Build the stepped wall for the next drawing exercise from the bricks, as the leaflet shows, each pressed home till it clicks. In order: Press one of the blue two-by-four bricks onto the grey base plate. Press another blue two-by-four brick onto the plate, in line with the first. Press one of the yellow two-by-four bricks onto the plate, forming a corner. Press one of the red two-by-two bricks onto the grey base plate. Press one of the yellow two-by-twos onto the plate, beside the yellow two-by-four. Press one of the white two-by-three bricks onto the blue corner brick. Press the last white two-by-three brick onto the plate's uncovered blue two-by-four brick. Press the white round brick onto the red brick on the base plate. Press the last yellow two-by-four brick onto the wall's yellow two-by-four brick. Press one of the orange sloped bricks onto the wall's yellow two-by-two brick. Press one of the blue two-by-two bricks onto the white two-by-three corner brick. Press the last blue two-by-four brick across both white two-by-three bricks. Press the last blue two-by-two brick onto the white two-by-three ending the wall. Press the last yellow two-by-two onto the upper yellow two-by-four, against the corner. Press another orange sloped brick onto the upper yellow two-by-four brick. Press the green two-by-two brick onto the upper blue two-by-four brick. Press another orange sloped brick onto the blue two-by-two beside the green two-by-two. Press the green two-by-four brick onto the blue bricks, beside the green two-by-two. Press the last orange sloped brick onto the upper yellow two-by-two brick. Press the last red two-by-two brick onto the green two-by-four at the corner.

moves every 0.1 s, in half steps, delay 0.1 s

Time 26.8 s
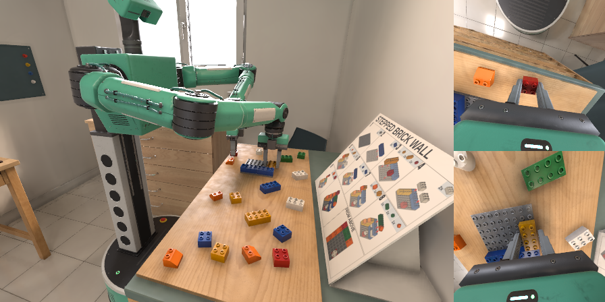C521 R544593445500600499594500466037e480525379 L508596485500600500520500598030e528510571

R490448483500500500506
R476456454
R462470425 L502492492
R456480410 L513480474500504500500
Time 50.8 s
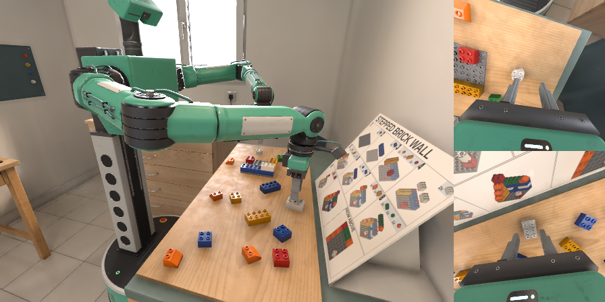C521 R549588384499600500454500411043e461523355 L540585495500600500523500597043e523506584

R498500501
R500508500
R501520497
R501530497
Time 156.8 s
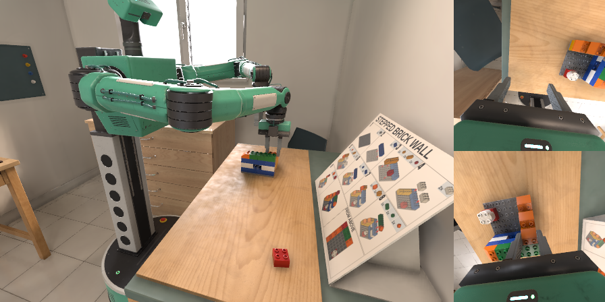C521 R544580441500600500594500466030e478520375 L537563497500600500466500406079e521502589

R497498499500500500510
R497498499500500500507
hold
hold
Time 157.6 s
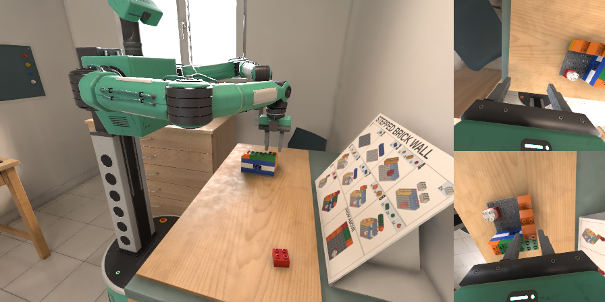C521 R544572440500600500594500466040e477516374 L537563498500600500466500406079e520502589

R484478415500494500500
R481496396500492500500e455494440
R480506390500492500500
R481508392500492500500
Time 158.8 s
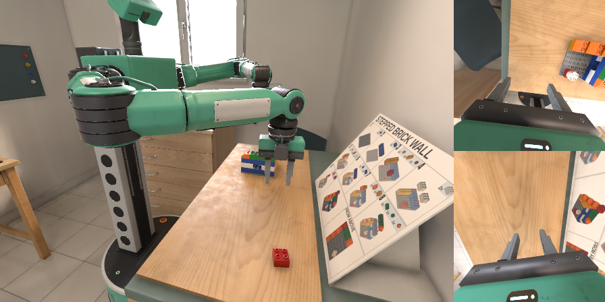C521 R533576374500600500598500482043e446518343 L537563497500600500466500406079e521502589

R482520393499492498500e462502478
R481522396500492500500
R483522395500492500500
R483528395498492501500
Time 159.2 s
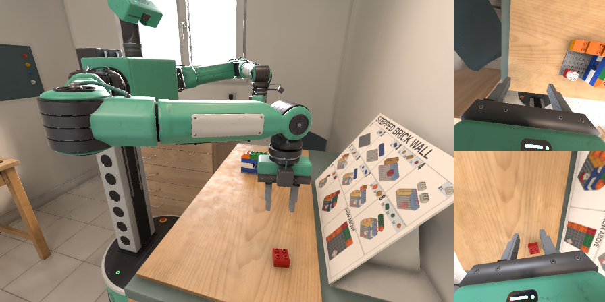C521 R530581352500600500599500488043e437519338 L537563497500600500466500406079e520503589

R484530410498494501500
R487530432500496500500
R491524459499496498500
hold
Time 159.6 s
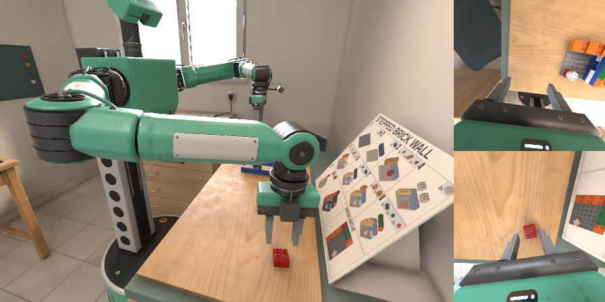C521 R527587337500600501600500491043e435521337 L537563497500600500466500406079e520503589

R499500498
hold
hold
hold
hold
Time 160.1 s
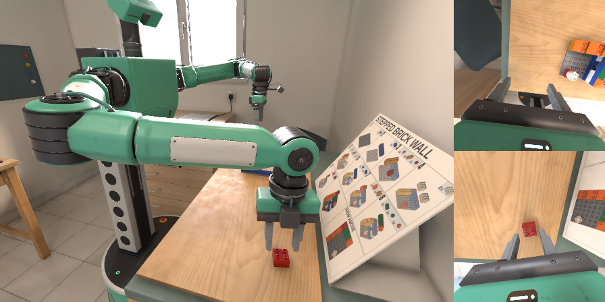C521 R527588336500600500600500492043e434522337 L537563497500600500466500406079e520503589

R500496504
R501496506
hold
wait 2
R497508502e507496505 Le503492496
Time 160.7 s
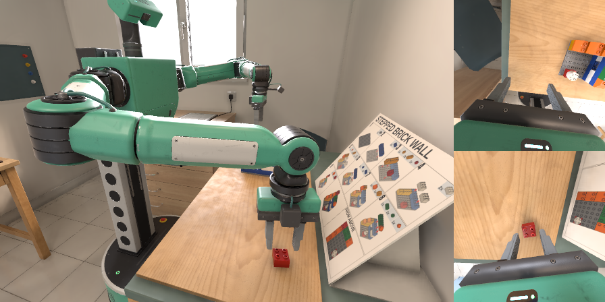C521 R528588337500600500600500492043e435522337 L537563497500600500466500406079e520503589

R499518503
R499528503
R499536503
R498526501
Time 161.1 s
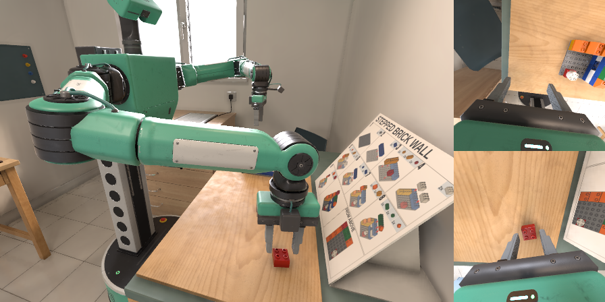C521 R528593337500600500600500492043e435523337 L537563497500600500466500406079e521502589

R497516502
hold
hold
R498496501500500500460
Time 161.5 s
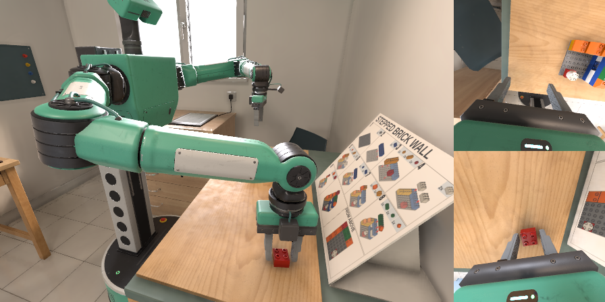C521 R527596337500600500600500492043e435524338 L537563497500600500466500406079e521501589

R498498501500500500460
R498498501500500500469
hold
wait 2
R502482524500502500500
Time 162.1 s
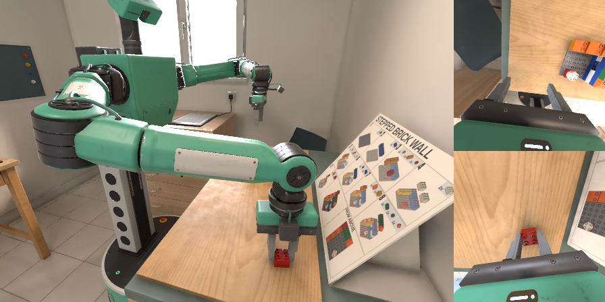C521 R527596337500600500600500492030e435524338 L537563497500600500466500406079e521501589

R507464549500504500500
R510454575500506500500
R510456591500508500500
R511460602500508500500
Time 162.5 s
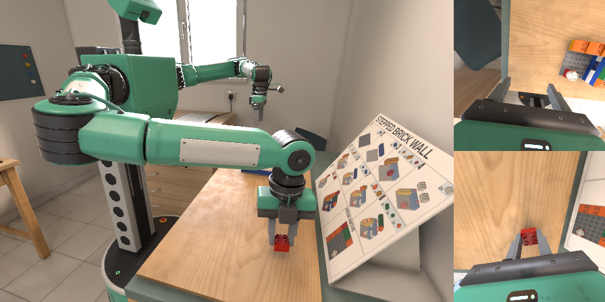C521 R529590348500600500599500489030e437521338 L537563497500600500466500406079e521501589

R512464603500508500500
R513466605500508500500
R512468603500508500500
R513468605500508500500e548484528
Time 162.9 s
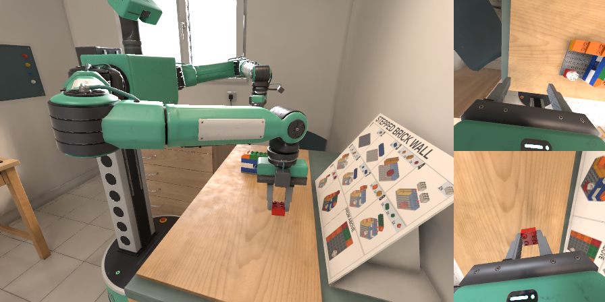C521 R532584366500600499599500484030e442520341 L537563497500600500466500406079e521501589

R512470603501508502500
R512472603502508499500
R512472603502508499500
R513474605500508500500
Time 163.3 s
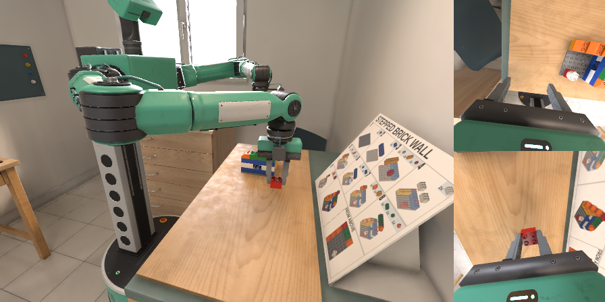C521 R535578388500600499597500478030e451517346 L537563497500600500466500406079e521502589

R513474605500508500500
R511478606500508500500
R512478603502508499500
R513482605502508499500
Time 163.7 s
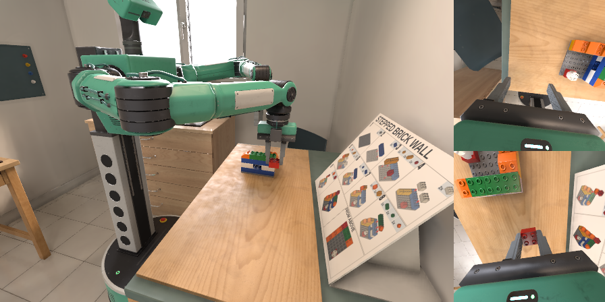C521 R538572413500600499596500471030e465515358 L537563497500600500466500406079e521502589

R511486602500508500500
R508496585500506500500
R507506562502504499500
R503510530
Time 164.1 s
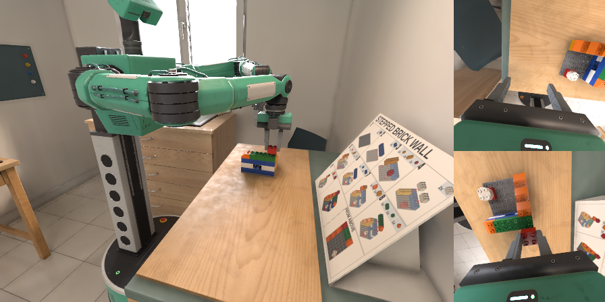C521 R541570432500600499594500466030e474515369 L537563498500600500466500406079e521502589

R499508510
R496504497500502500500
hold
hold
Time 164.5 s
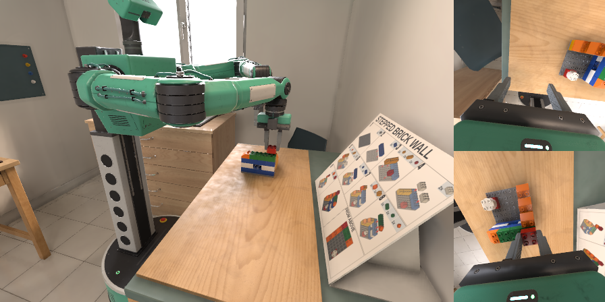C521 R541572434500600500594500466030e474516370 L537563497500600500466500406079e521502589

hold
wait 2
R496498497
hold
R496498497
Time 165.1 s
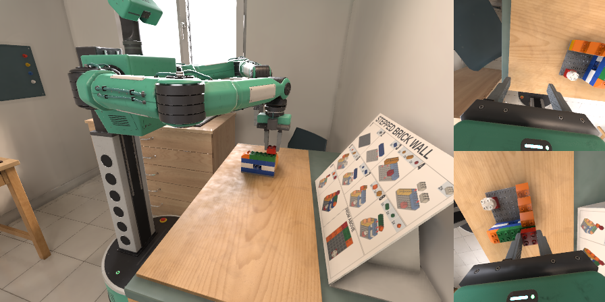C521 R541572434500600500594500465030e474516369 L537563498500600500466500406079e521502589

hold
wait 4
R500502500
R500506500500498500500
R499508498
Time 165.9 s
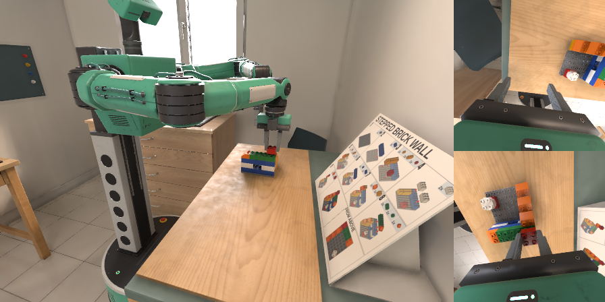C521 R541573434500600500594500466030e474516369 L537563497500600500466500406079e521502589

R497506499
R497504499
R497506499
R497510499
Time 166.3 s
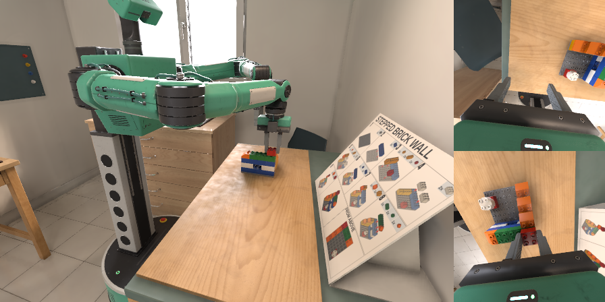C521 R541574434500600500594500466030e474517369 L537563497500600500466500406079e521502589

R497516499
R497518499
R497518499
hold
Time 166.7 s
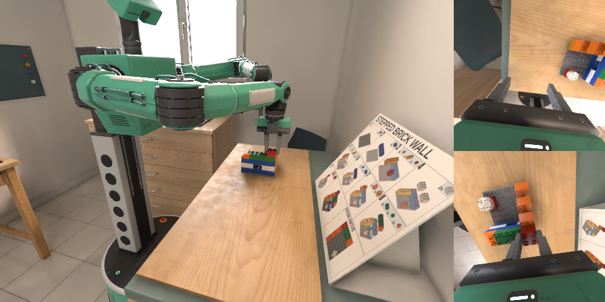C521 R541575434500600500594500466030e474517369 L537563498500600500466500406079e521502589

hold
R497508499
R497502499
R497500499
hold
